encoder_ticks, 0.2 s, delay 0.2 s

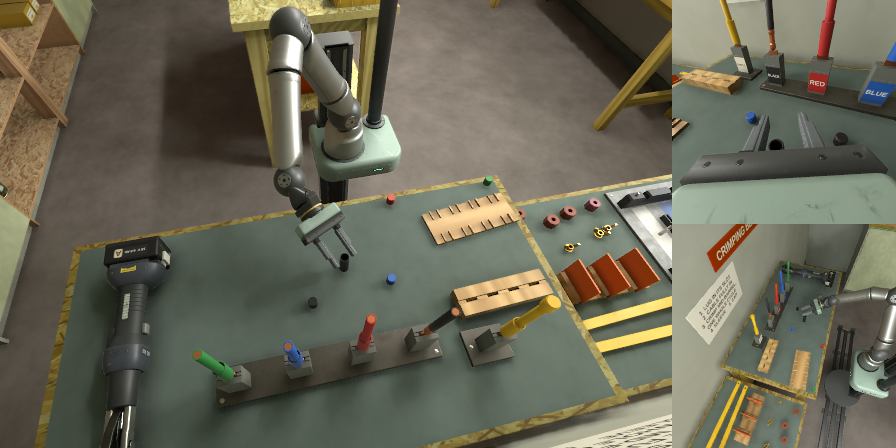R joints 75 24 53 114 81 34 -123, 604 -133 1194, 83 41 -38, 45 -89 1, 41. Torso joints 577. Base. Camera 958 -235 1938, -51 12 -85, 21 98 1
2897,2321,2653,3345,2964,2434,650,41,577,0,0,2048

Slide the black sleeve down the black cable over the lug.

2918,2299,2653,3382,2960,2459,641,41,577,0,0,2048
